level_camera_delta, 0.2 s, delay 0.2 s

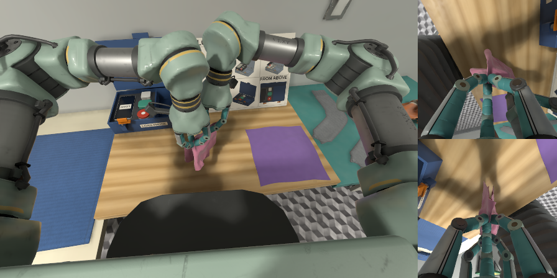R -2 380 330, -15 98 -14, 37 -8 -93, 1, tips 0 -6 145, 5 9 147, -9 4 147. L -46 381 273, 0 100 4, -36 -4 93, 1, tips 0 9 146, 5 -3 147, -8 -4 146. Base. Head -4 53. Camera 546, 0 80 60, 100 0 0

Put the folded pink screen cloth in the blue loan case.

R434504532504561503550t500532475i463473458m541478458 L410502562504562504545t500469476i461522458m537521463 B500500500 E499500
